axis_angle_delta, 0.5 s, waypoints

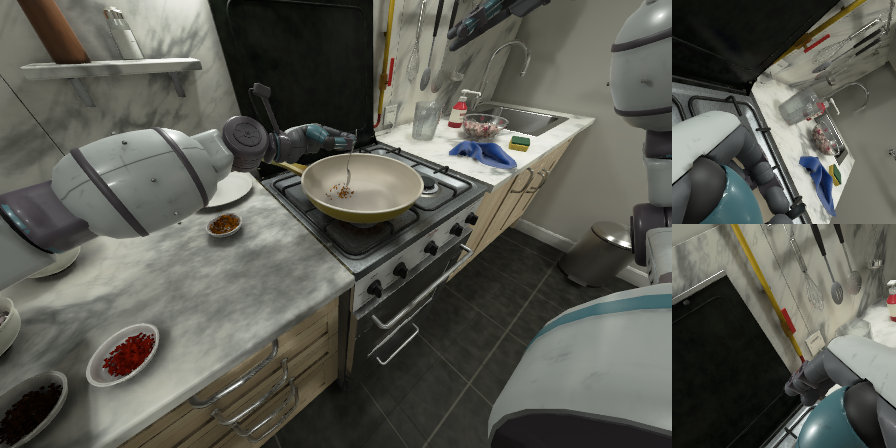R 555 -601 373, 64 51 -57, 58 -81 -6, 119, tips 21 -14 152, 30 130 154, 6 130 155. L 640 -415 173, -66 -74 -10, -74 63 23, 0, tips 24 -46 133, 28 -67 135, 9 -55 83. Camera 245 -52 363, 61 -47 -64, -61 -79 0

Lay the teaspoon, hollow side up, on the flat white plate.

right position: 0.0 0.0 0.0
left position: 0.8 1.0 2.0; rotation: 0.71 -0.66 -0.24 15.1; gripper: 0.0; thumb: 0.0 -0.3 -0.1; index: 0.1 0.4 -0.2; middle: 0.0 0.0 0.0
